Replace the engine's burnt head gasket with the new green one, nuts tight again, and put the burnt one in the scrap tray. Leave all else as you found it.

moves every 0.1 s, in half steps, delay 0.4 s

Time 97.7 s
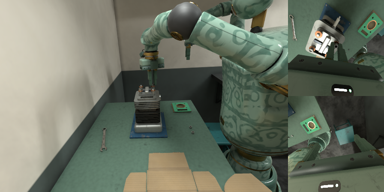C522 R573544514500600501520499598110e643472506 L508562432500600500591500541012e529496364

L500498498498386500500
L500498498498386500500
L500498498498384500500
L500498498498384500500
L500498498498384500500
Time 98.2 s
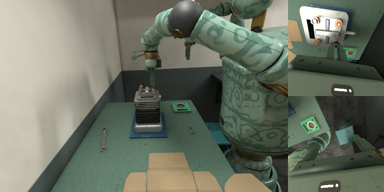C522 R573544514499600501520499598110e643472506 L508562432500600500493500600012e530494364

L500498498498384500500
L500498498498384500500
L500496498498392500500
L500492498500434500500
L500488498500478500500
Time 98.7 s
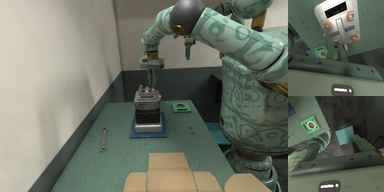C522 R573544514500600501520499598110e643472506 L508562432500600500408500538012e531492365

L502486498
L502488500
L500492502
hold
hold
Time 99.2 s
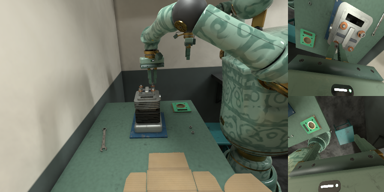C522 R573544514500600501520499598110e643472506 L508560432500600500401500487012e533491365

L502500498
hold
hold
L508492497500508500500
L521486494500522500500
L545492490500546500500
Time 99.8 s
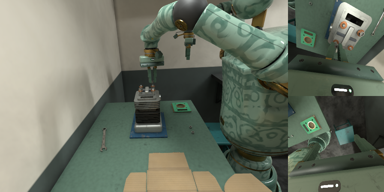C522 R573544514500600501520499598110e643472506 L508559432500600500401500488012e533490365

L566506487500572500500
L572530483500590500500e498492478
L570554483500598498500
L568572485500602498500
L564578484500604500500
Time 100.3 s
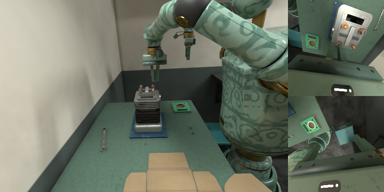C522 R573544514500600501520499598110e643472506 L513557431500600500400500507012e534488363

L564580484500604500500
L564580486500604498500
L562580486500604498500
L560582486502602500500
L554584487502600500500
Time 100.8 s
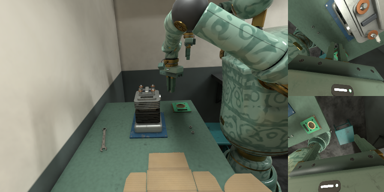C522 R573544514500600501520499598110e643472506 L532573427500600500447500585012e531491360

L545584490500594500500
L531576493500574500500
L519566496500550500500e501534530
L508552497500524500500e502530524
L504540498502506500500e499526514
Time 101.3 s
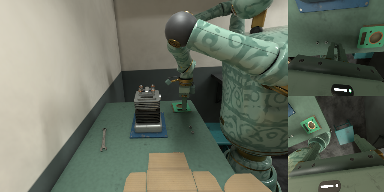C522 R573544514499600501520499598110e643472506 L549596423500600500542500591012e527502367

L502528500e499516508
L500516500
L500506500500500500500
hold
hold
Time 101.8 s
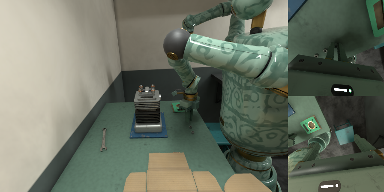C522 R573544514499600501520499598110e643473506 L554614423500600500575500566012e527511375

hold
hold
L500504500500500500510
L500504500500500500509
hold
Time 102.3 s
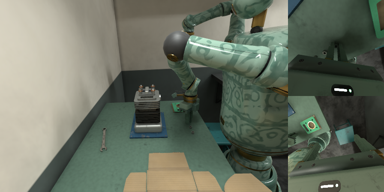C522 R573544514500600501520499598110e643472506 L554615423500600500575500566012e527512375

hold
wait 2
L500496498
L500488498
L500478500
L500466500
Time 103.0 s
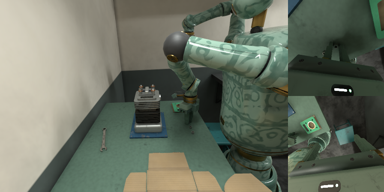C522 R573544514499600501520499598110e643472506 L554616423500600500575500566021e527513376

L494454499500508500500
L484444498500522500500
L470432497500542500500
L456422496500562500500
L446416497500574500500
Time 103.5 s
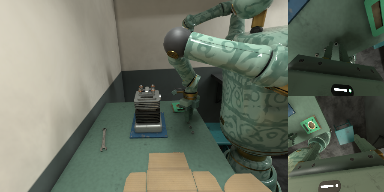C522 R573544514499600501520499598110e643472506 L553608423500600500577500564021e527508373

L442414496498580500500
L442412496498582500500
L442412496500582500500
L442412496500582500500
L442414496500582500500
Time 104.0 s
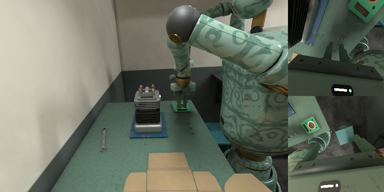C522 R573544514499600501520499598110e643472506 L541587421500600500599500510021e528495360

L438420496500582500500
L432432495500582500500
L420448496500580500500
L408466495500580500500
L404480492500580502500
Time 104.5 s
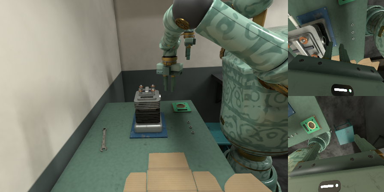C522 R573544514499600501520499598110e643472506 L526565420500600500583500444021e530489352

L408488493500576502500
L426502495500560502500
L452518497500538502500
L476530500500520502500
L492536501500508502500
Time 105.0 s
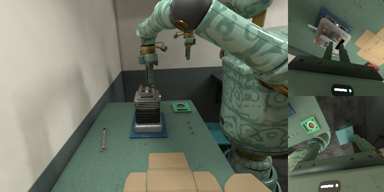C522 R573544514499600501520499598110e643472506 L500554418501600500515500401021e529491352

L500532500
L500522500
L500512498
hold
L502500500
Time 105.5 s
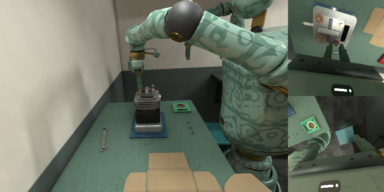C522 R573544514499600501520499598110e643472506 L493560417500600500496500400021e527496354

hold
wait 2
L500500500500500500479
hold
hold
L502498500
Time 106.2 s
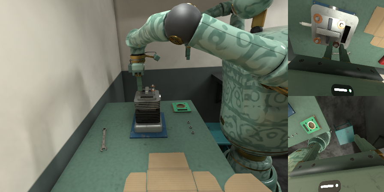C522 R573544514500600501520499598110e643472506 L493563417500600500496500400021e526498354

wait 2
L502498500500476500500
L502498500500432500500
L502498500500400500500e504494502
L502498500500392500500
L502498500500392500500
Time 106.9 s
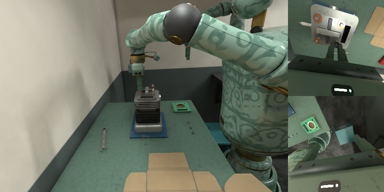C522 R573544514500600501520499598110e643472506 L492563417500600500496500400012e526498354

L502498500500392500500
L502498500500392500500
L502498500500392500500e505490507
L500498502500390500500
L500498502498390500500
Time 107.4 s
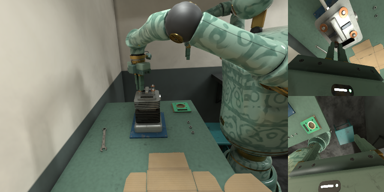C522 R573544514499600501520499598110e643472506 L493563417500600500580500440012e526496354

L500498502500392500500
L500498500500392500500
L500498500500392500500
L500498500500392500500
L500498500500392500500
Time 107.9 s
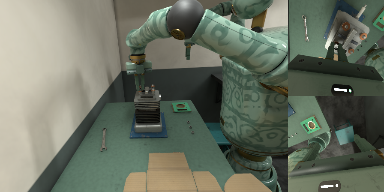C522 R573544514499600501520499598110e643472506 L493563417500600500595500530012e527495356

L500498500500390500500
L500498500498390500500e509488511
L500498500498392500500
L500498500500392500500
L500498500500392500500
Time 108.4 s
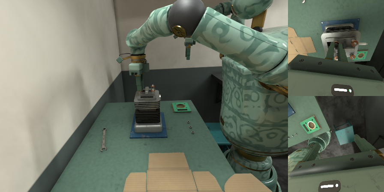C522 R573544514499600501520499598110e643472506 L493563417500600500523500597012e528493356

L500498500498392500500
L500498500498392500500e502500502
L500498500500392500500
L500498498500392500500
L500498498500392500500
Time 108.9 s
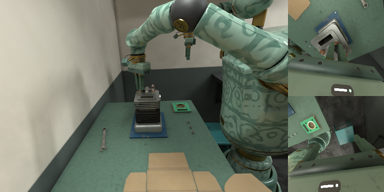C522 R573544514500600501520499598110e643472506 L493563417500600500427500569012e530491358

L500498498500390500500
L500498498500416500510
L500498500500462500509
L500498500500490500500
hold
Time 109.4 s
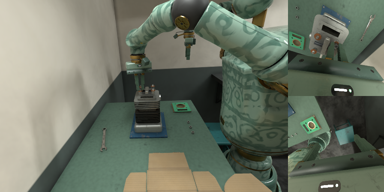C522 R573544514499600501520499598110e643472506 L493563418500600500404500473012e531490359

hold
hold
L502500498500550500500
L502500498500600500500
L500500500500616500500
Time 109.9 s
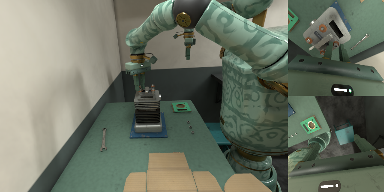C522 R573544514500600501520499598110e643472506 L492562417500600500422500438021e532489360

L500498500500616500500
L500498500500616500500
L502500498500616500500
L502500500502618500500
L500498500502618500500
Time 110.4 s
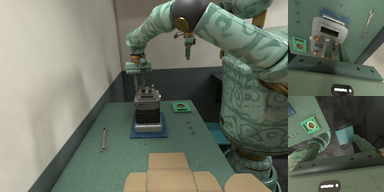C522 R573544514500600501520499598110e643472506 L492562417500600500400500504021e531490358

L500498498500616500500
L500500500500616502500
L502500500502616502500
L502500500500616500500
L500498498500616500500
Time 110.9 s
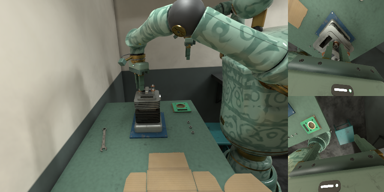C522 R573544514499600501520499598110e643472506 L493562417500600500471500596021e528494356

L500498500500618500500e500502496
L500498500500618500500
L502500500500616500500
L502500498502616500500
L500498498502616500500
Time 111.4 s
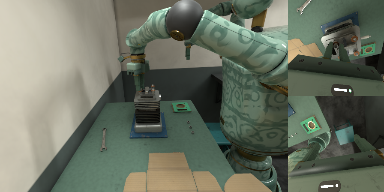C522 R573544514500600501520499598110e643472506 L493562417500600500573500568021e527495355

L500498500500616500500
L502500500500616500500
L502500500500616500500
L500500500500618500500
L500498500500618500500
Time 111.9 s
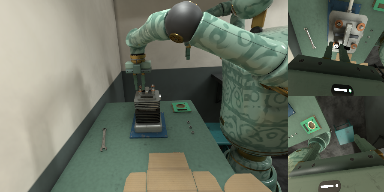C522 R573544514499600501520499598110e643472506 L492562417500600500593500464021e526497354

L500498500500608500500e502498498
L500500498500566500500
L502500498500522500479
hold
L500498500500500500500
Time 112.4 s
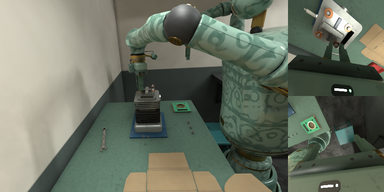C522 R573544514500600501520499598110e643472506 L492562417500600500511500401021e526498354

hold
hold
hold
L500498500500450500500
L500498500500400500500
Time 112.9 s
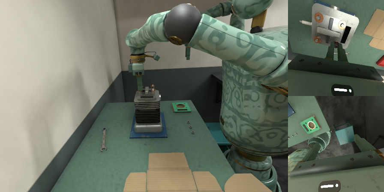C522 R573544514500600501520499598110e643472506 L493563417500600500501500400012e526498354

L500498500500386500500
L500498500500384500500
L500498500500384500500
L500498500500384500500e506490505
L500498500498382500500
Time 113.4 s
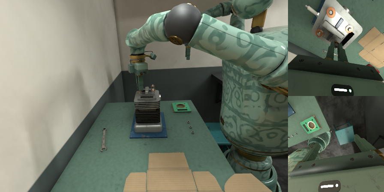C522 R573544514499600501520499598110e643472506 L493563417500600500547500412012e526498354

L500498500498382500500
L500498500500384500500
L500498500500384500500
L500498500500384500500
L500498500498384500500
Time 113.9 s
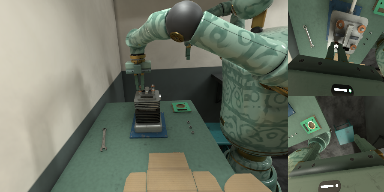C522 R573544514499600501520499598110e643472506 L493562417500600500599500515012e527496355

L500498500498384500500
L500498500500382500500
L500498500500382500500
L500498500498384500500
L500498500498384500500e509488509
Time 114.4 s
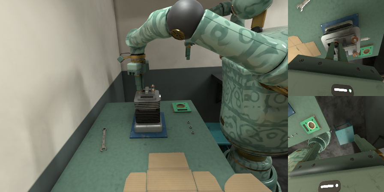C522 R573544514499600501520499598110e643472506 L493562417500600500540500592012e527495355

L500498500500384500500
L500498500500384500500
L500498500498384500500
L500498500498384500500
L500498500500382500500
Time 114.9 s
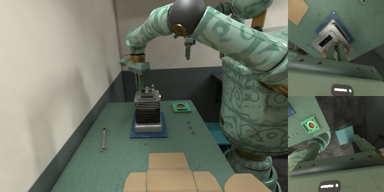C522 R573544514499600501520499598110e643472506 L493562417500600500427500568012e529492357

L500498500500382500500
L500498500500392500510e513486513
L500498500500434500509
hold
L500498498500498500500
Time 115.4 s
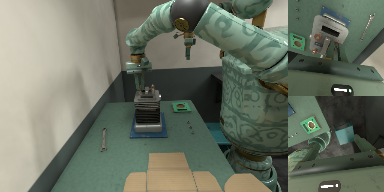C522 R573544514500600501520499598110e643472506 L493562417500600500407500464012e531490358

hold
L502500500
hold
hold
hold
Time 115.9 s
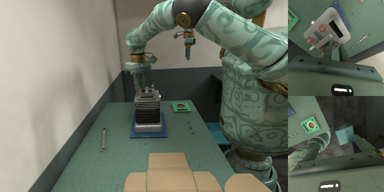C522 R573544514499600501520499598110e643473506 L492562417500600500421500438021e532489360

L500498498500548500500
L500498498500598500500
L500500500500616500500
L502500500500616500500
L502498500500616500500
L500498498500616500500
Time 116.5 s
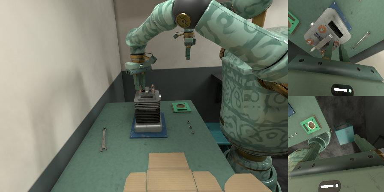C522 R573544514499600501520499598110e643473506 L493562417500600500413500451021e532489359

L500500498502616500500
L500500500502618500500
L500500500500618502500
L502500500500616502500
L502498500500616500500
